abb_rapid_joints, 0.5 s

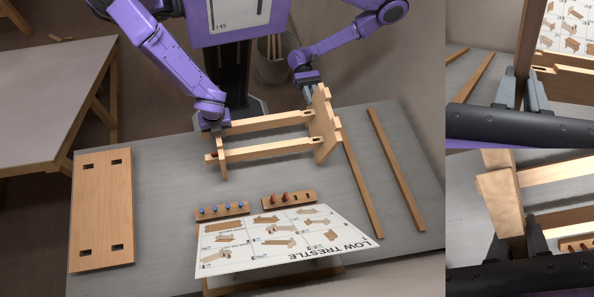R joints 141 15 25 121 -36 -40 65, 412 -136 199, 0 5 -100, 5 100 5, 23. L joints 48 67 49 128 141 -117 -15, 329 242 141, 100 -6 3, -6 -100 -1, 18. Torso joints 766. Base. Camera 819 -171 1031, -39 4 -92, 20 98 -4
T_ROB_R: MoveAbsJ [141.1,14.7,25.2,121.4,-35.8,-39.6,65.3], vmax, fine, tool0;
T_ROB_R: g_MoveTo 22.9;
T_ROB_L: MoveAbsJ [47.5,67.2,48.5,127.8,141.1,-117.4,-14.7], vmax, fine, tool0;
T_ROB_L: g_MoveTo 17.7;
Set_torso [766.1];
Set_base [0.0,0.0,0.0];

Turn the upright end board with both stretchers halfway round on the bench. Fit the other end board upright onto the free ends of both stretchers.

T_ROB_R: MoveAbsJ [141.6,16.7,25.1,122.2,-36.0,-38.9,64.3], vmax, fine, tool0;
T_ROB_R: g_MoveTo 0.0;
T_ROB_L: MoveAbsJ [46.4,65.9,49.3,127.2,141.3,-119.2,-14.3], vmax, fine, tool0;
T_ROB_L: g_MoveTo 0.2;
Set_base [-0.2,0.0,0.0];
